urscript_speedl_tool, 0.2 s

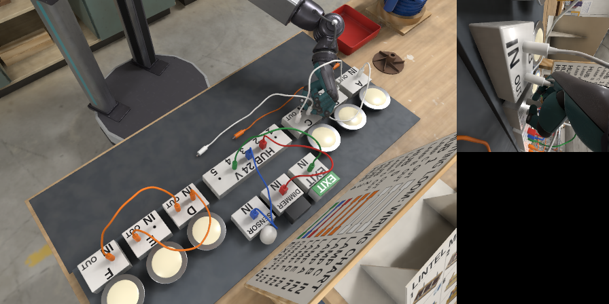R 225 719 526, -64 58 -51, 64 2 -77, 0, tips 14 36 105, 19 56 102, 7 32 70, -7 29 64, -17 31 57. Base. Camera 769, 1 87 49, 100 -1 0

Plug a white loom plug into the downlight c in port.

speedl(in_tool([0.004, -0.001, 0.002, 0.00, 0.00, 0.00]), a=5)
rq_move(255)
set_thumb([0.000, 0.000, 0.000])
set_index([0.000, 0.000, 0.000])
set_middle([0.000, 0.000, 0.000])
set_ring([0.000, 0.000, 0.000])
set_little([0.000, 0.000, 0.000])
set_base([0.000, 0.000, 0.00])
